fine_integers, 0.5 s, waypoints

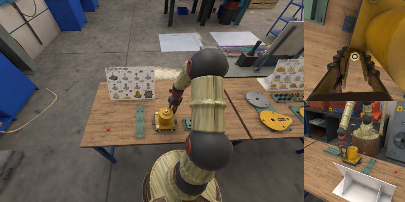R 466 -204 906, -3 7 -100, 3 100 6, 25. Base. Camera 46 158 1737, 56 -25 -79, -40 -92 0
46587,-20386,90574,-495,-31107,-1015,2497,0,0,0

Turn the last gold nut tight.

46488,-20364,90565,16732,-26686,-1096,2499,6,16,3
